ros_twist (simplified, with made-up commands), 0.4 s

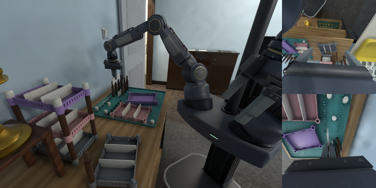R 410 -592 963, -8 -11 -99, 78 -63 0, 3. L 336 156 1104, 29 -29 -91, 71 70 0, 110. Base. Camera 683 299 1273, -43 -79 -43, -88 48 0

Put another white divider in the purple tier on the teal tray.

right_twist: {linear: {x: -0.212, y: 0.119, z: -0.157}, angular: {x: 0.00, y: -0.02, z: 0.25}}
right_gripper: {position: 0.000}
left_twist: {linear: {x: 0.000, y: 0.000, z: 0.000}, angular: {x: 0.00, y: 0.00, z: 0.00}}
left_gripper: {position: 0.110}
cmd_vel: {linear: {x: 0.000, y: 0.000}, angular: {z: 0.000}}
